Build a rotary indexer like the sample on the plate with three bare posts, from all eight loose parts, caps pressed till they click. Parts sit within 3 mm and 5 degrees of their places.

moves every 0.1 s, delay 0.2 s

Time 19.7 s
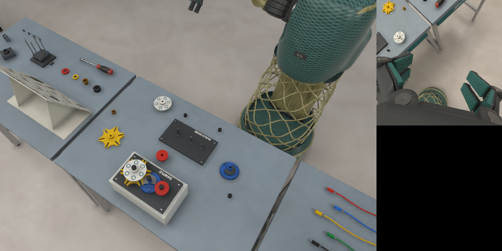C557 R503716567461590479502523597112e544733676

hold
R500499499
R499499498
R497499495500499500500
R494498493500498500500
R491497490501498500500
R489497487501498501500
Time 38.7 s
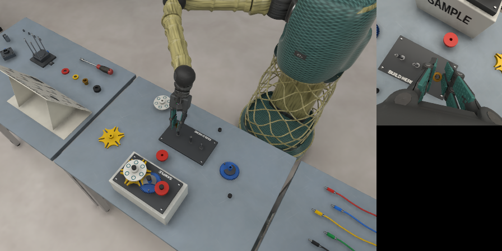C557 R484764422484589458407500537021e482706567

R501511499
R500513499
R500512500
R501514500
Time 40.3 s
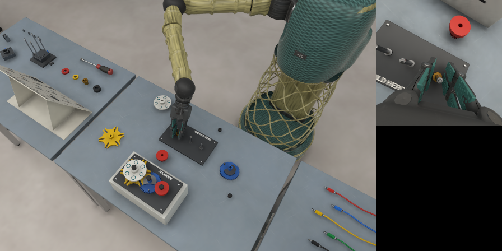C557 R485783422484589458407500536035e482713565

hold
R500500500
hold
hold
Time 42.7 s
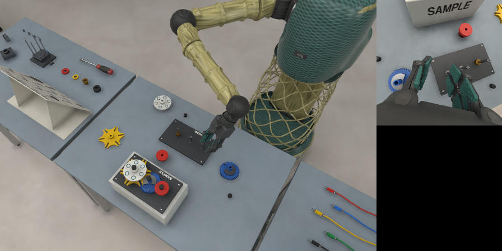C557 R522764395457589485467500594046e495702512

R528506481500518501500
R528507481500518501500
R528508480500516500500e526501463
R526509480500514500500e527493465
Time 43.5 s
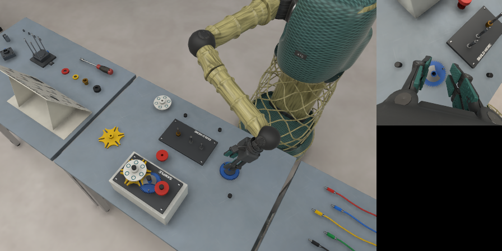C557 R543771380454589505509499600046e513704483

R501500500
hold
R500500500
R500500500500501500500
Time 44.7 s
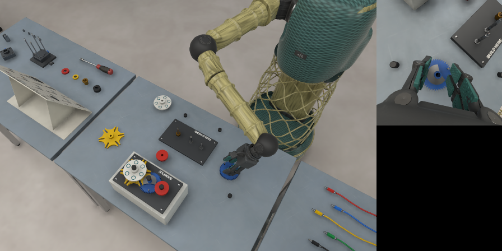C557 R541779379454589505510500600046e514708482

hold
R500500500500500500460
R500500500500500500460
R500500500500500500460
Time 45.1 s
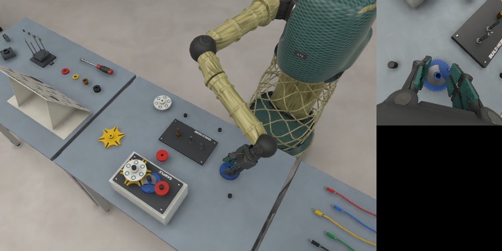C557 R541780379454589505510500600040e514708482

hold
hold
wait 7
R500490501500498500500
R499480502500496500500
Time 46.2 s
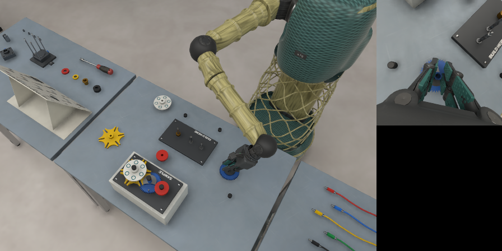C557 R541780379454589505510500600016e514708482

R496477504499491500500
R494479505500486500500
R492484506500483500500
R492488506500482500500
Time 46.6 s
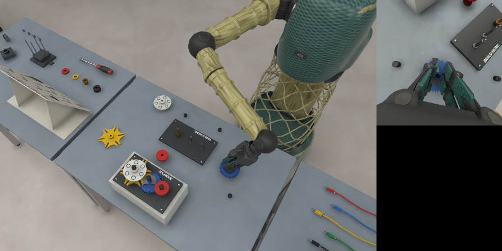C557 R540773380454589500499500600016e510703487

R491490507500481500500
R491491507500481500500e484498523
R491492508500481500500e484499524
R490493508500482500500e484496526
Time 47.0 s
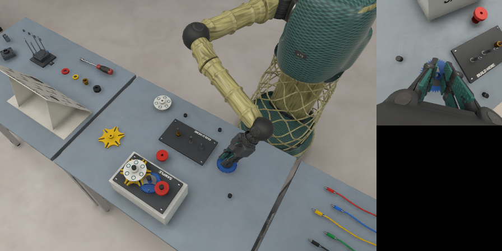C557 R536768382455589487472500596016e504700496

R490493508500482500500
R490494508500481499500
R490494508500481499500
R490495509500481500500
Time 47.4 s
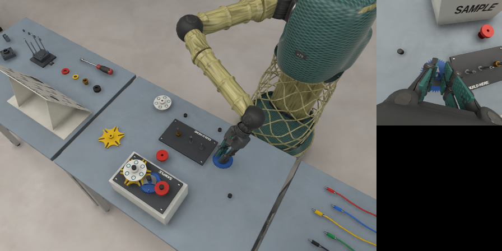C557 R532765386461589475446500584016e497698507

R490495509500481500500
R490495509500481500500
R490495509500482500500
R490496509500482499500
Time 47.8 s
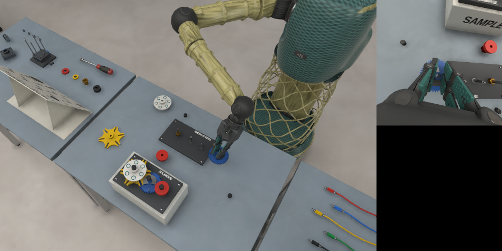C557 R528763390469589465424500565016e492697519

R490496509500481500500
R490497509500481500500
R490497509500481500500e492508523
R490496509500481499500e493507522
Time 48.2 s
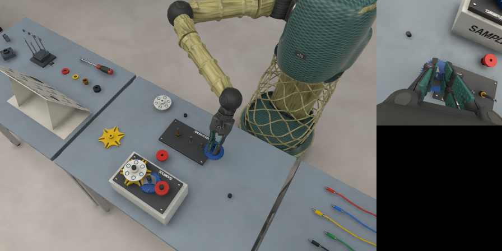C557 R523762394480588458409499542016e488698530

R489497509500481499500e494505521
R490497509500481500500
R490497509500481500500
R490497509500482500500
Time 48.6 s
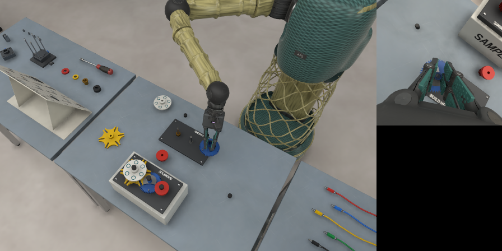C557 R518761398493589454401500514016e485701540

R490497509500482500500
R490497510500481500500
R490497510500481500500
R490498510500481500500
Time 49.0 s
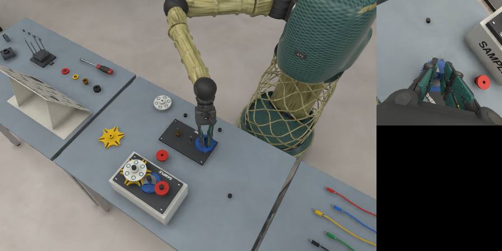C557 R514760402506589454401499486016e484702546

R490499509500481500500
R490498509500481500500e499510505
R490498509500481500500
R489499510500481500500
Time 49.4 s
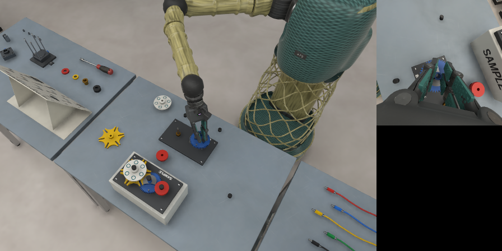C557 R509759406519589458409499459016e483706550

R489499510500482500500
R489501511500484500500
R488502510500488500500
R490504509500493500500
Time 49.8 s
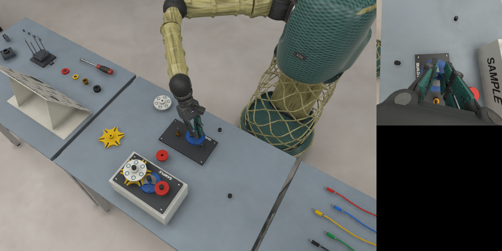C557 R505759410528589463422499438016e483708551

R494503505500497500500
hold
R501499500
hold
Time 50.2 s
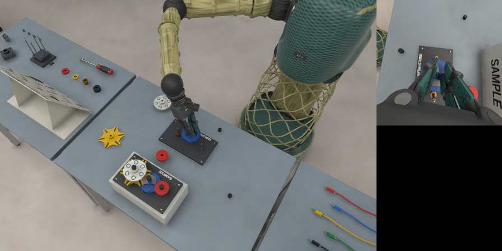C557 R501761414533588467430499429016e483710553

hold
hold
R501505500
R500511500
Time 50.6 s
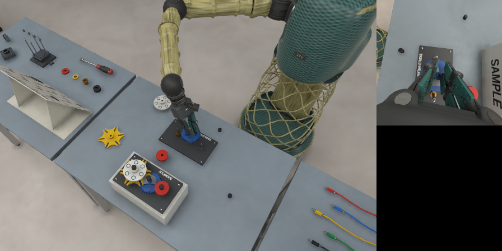C557 R501761414533589467430499429016e483710553

R500512500
R500510500
R501510500
R501512500
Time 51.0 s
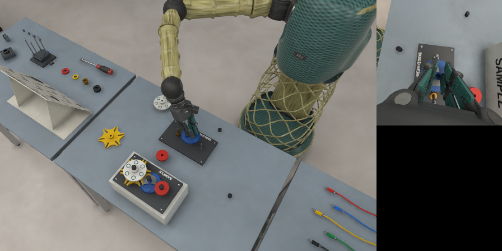C557 R501765414533589467430499429016e483712553

R500517499
R500521500
R500519500
R500513500
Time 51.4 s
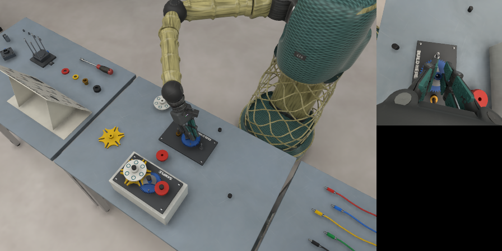C557 R501773414533589467430500429016e483715553

R500506500
hold
hold
R500501500500500500514
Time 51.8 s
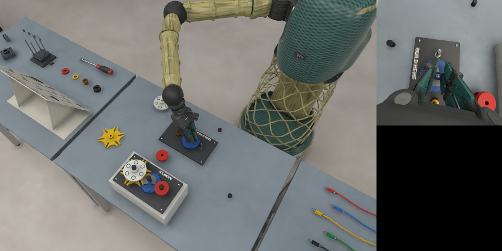C557 R501777414533589467430499429016e483716553

hold
hold
hold
hold
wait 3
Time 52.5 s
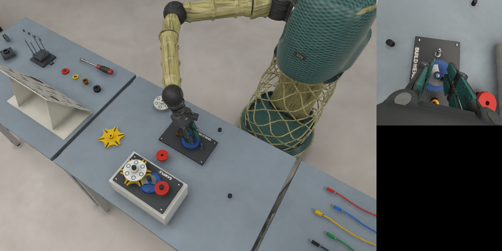C557 R501777414533589467430499429031e483716553

R501500499
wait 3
R500490500
R498480500500501500519
R489475499500504500500
R478476497500508500500
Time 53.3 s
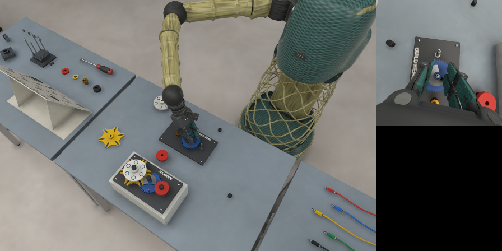C557 R500775413533588467430499429031e483715553

R470482496500513500500
R466490497500517500500e499497505
R465494498500519500500
R465497499500519500500
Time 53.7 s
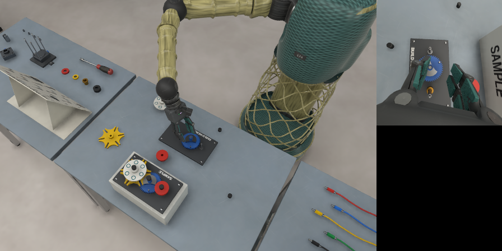C557 R490766412528588462420500440050e482711555

R466499499500519501500
R465499499499519501500
R466500500499519500500
R465501501500519500500
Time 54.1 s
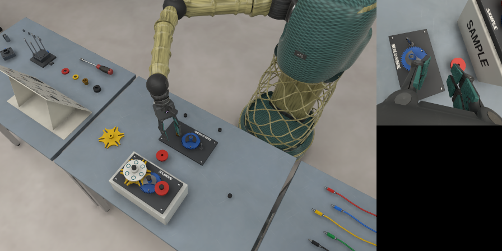C557 R475765412516588456406500465050e482709557

R466502502500518501500
R466503502500518501500
R466503503500519501500
R465502503500519500500
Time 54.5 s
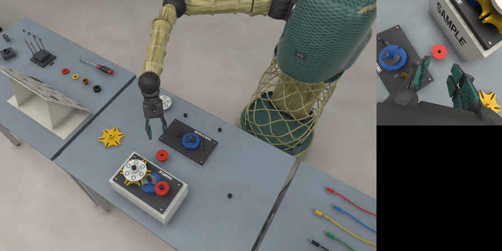C557 R459766413503588453400500492050e482708558

R466503503500519500500e501501498
R465504503499519501500
R466505504500519501500
R466502505500519501500
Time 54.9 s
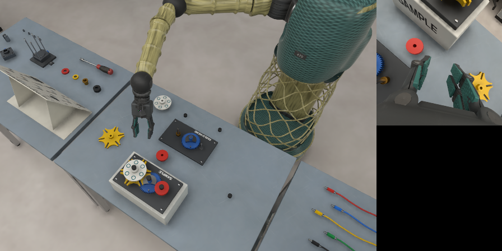C557 R444767415490588454402500520050e482708557

R467504506500519501500
R467506507500518500500
R466506507500518500500
R466507507500519501500
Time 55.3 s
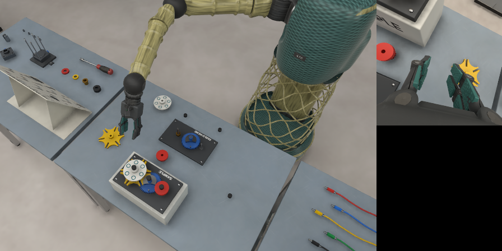C557 R429769417478588458412500547050e483707554

R466507508500518501500
R466508509500515500500
R472509508500509500500
R482509504500504501500
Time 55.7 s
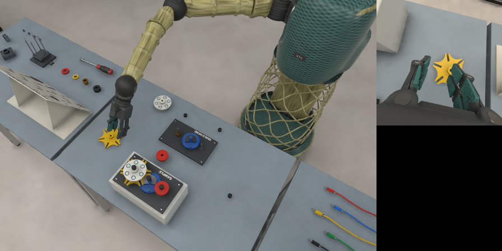C557 R413772421468588465427501568050e483707549

R492505502
hold
hold
hold
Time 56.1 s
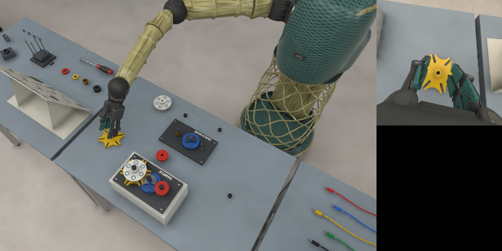C557 R406775423465588467431500573050e483709547

R498507499
R497513499
R497516499
R498515499
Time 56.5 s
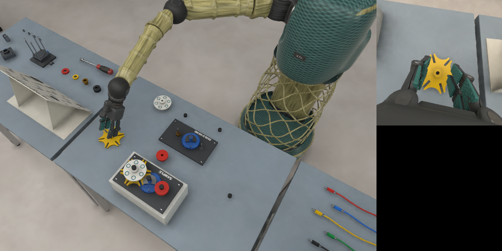C557 R406777423465588467431500573050e484710547

R498512498
R499508498
R500504498
hold
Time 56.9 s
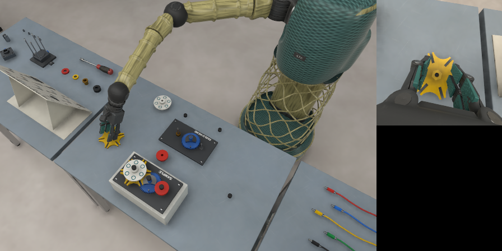C557 R404783422465588467431500572050e484713545

hold
R501499500500500500460
R501499500500500500460
R501499500500500500460
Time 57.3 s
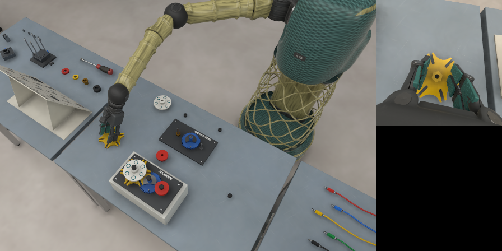C557 R404784422465588467431500572050e484713544

R501500500500500500469
hold
hold
hold
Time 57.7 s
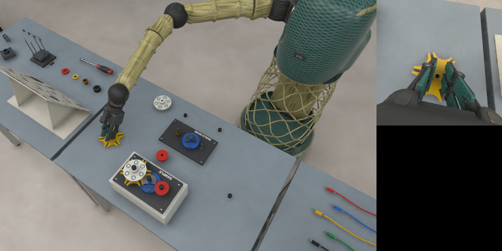C557 R404784422465588467431500572021e484713545

hold
R502491500
R506483500
R519476501500502500500
R533474501500503500500
R544476502501504500500
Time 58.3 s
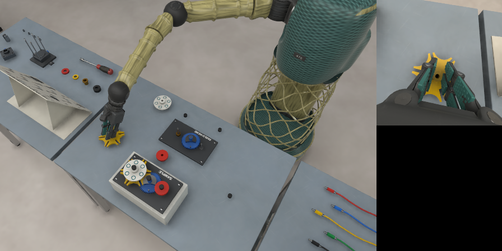C557 R408778422465587467432501573021e483709547

R549479502501505500500
R551481502501506500500e499487514
R553482502500506499500
R553483502500506499500
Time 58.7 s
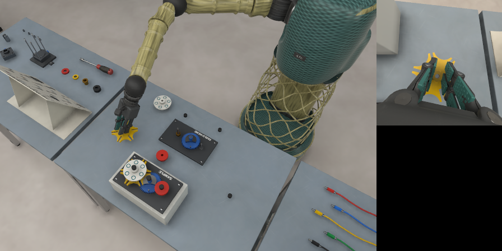C557 R428769423462587470437500578021e483702555

R553485502501506499500
R554486501501506499500
R555488501500506499500
R554489502500506500500
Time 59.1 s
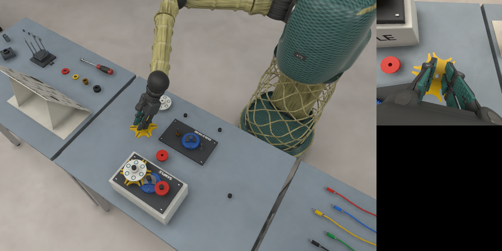C557 R451762423460587473445501583021e483696558

R554491502501506500500
R552495501501506499500e502495490
R547500501501505499500
R533507501
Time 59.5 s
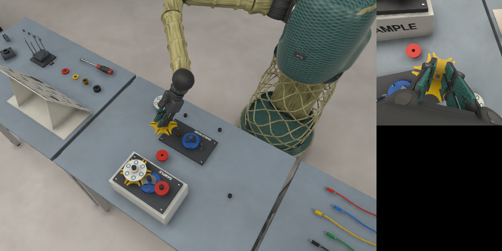C557 R471759424458587476451501587021e484692557

R519510500500501500500
R508508499
hold
R501500500500500499500
